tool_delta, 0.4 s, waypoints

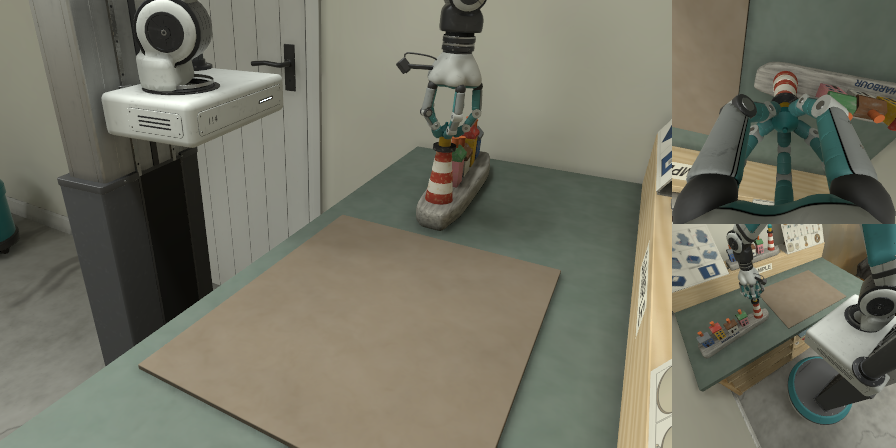R 222 282 992, -3 100 -1, 92 3 39, 23, tips 0 -20 146, 21 -6 145, 9 17 145, -10 15 144, -16 -8 145. Base. Camera 1292, 0 44 90, 100 -1 0

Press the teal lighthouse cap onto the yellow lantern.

R500501497500500500488t500499500i499500500m500499500r500499500l501500500 B500500500
